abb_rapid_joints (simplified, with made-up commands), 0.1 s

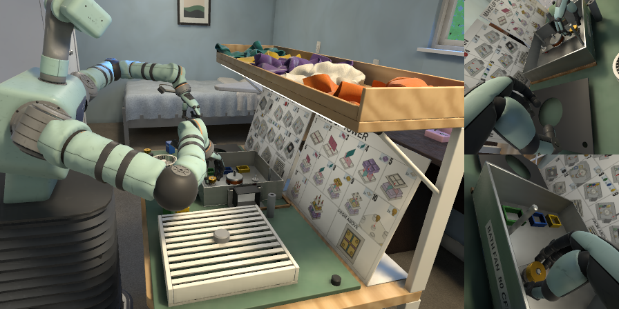R joints 74 47 -60 115 72 -85 72, 512 -40 50, 0 -2 -100, 83 56 -1, 30, tips 12 18 105, 17 62 106, 3 60 106. L joints 57 93 -38 114 122 -63 2, 498 285 146, 1 0 -100, -64 77 0, 19, tips 14 -17 90, 14 -61 92, 5 -36 62. Torso joints 157. Base. Camera 296 -978 521, 27 89 -37, 96 -27 4
T_ROB_R: MoveAbsJ [73.7,47.2,-59.7,115.1,72.5,-84.5,72.4], v10, fine, tool0;
T_ROB_R: g_MoveTo 30.5;
T_ROB_R: Set_thumb [11.6,17.9,105.0];
T_ROB_R: Set_index [17.3,61.6,105.6];
T_ROB_R: Set_middle [2.9,60.3,105.5];
T_ROB_L: MoveAbsJ [57.0,92.9,-37.6,114.3,122.1,-63.0,2.3], v10, fine, tool0;
T_ROB_L: g_MoveTo 19.0;
T_ROB_L: Set_thumb [13.7,-17.2,90.3];
T_ROB_L: Set_index [13.7,-61.3,91.6];
T_ROB_L: Set_middle [5.3,-36.4,62.1];
Set_torso [157.4];
Set_base [0.0,0.0,0.0];

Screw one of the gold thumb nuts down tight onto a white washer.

T_ROB_R: MoveAbsJ [72.9,49.6,-57.4,108.3,88.3,-69.6,29.2], v300, fine, tool0;
T_ROB_R: g_MoveTo 34.9;
T_ROB_R: Set_thumb [12.6,15.5,104.9];
T_ROB_R: Set_index [17.3,62.4,105.5];
T_ROB_R: Set_middle [2.9,63.0,105.5];
T_ROB_L: MoveAbsJ [57.0,92.8,-37.6,114.2,122.1,-63.1,2.4], v10, fine, tool0;
T_ROB_L: g_MoveTo 19.4;
T_ROB_L: Set_thumb [13.8,-17.2,90.3];
T_ROB_L: Set_index [13.3,-61.3,91.6];
T_ROB_L: Set_middle [5.3,-36.5,61.8];
